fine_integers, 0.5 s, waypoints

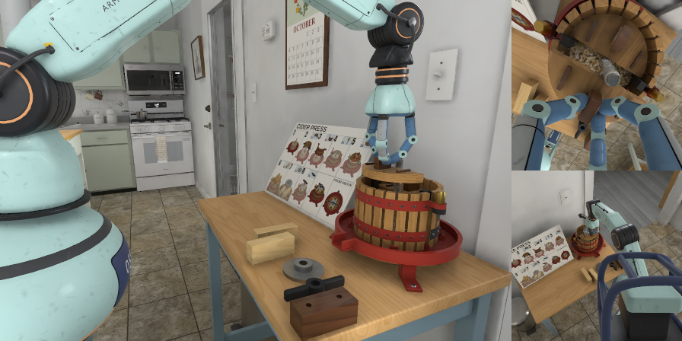R 628 -82 228, 4 2 -100, 0 -100 -2, 10, tips 0 -20 146, 8 6 143, -7 6 143. Base. Camera 149 -559 351, 35 91 -22, 93 -37 -2
62836,-8215,22838,-31239,67,-673,1020,0,-1995,14589,753,630,14268,-723,621,14278,0,0,0

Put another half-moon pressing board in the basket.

63119,-8104,18039,-31363,59,-735,0,0,100,13434,830,-670,13892,-722,-743,13894,-45,-1,-1
